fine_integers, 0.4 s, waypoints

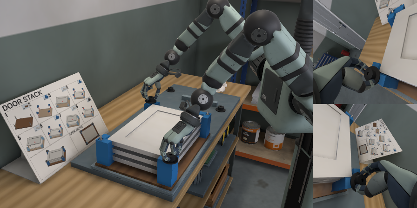R 521 -334 158, 0 0 -100, 97 26 0, 28, tips 12 19 104, 20 58 105, 5 62 105, -8 36 46. L 482 139 156, -1 0 -100, -86 -51 1, 29, tips 15 -20 104, 20 -63 105, 5 -60 104, -9 -36 47. Base. Camera 613 996 716, -8 -91 -41, -100 7 3
52073,-33376,15814,19084,24947,18,2829,1219,1912,10360,2041,5847,10502,460,6154,10494,-823,3635,4634,48200,13853,15576,27256,-15471,-120,2888,1452,-2010,10353,1979,-6347,10534,496,-5969,10441,-891,-3591,4723,0,0,0

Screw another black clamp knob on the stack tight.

52073,-33376,15614,6221,30754,-68,3460,1153,1586,10360,2038,6134,10498,460,6430,10496,-823,3486,5134,48399,13838,15576,31418,-2050,-61,3498,1314,-1625,10402,1978,-6483,10531,499,-6275,10441,-841,-3441,5222,-7,6,3
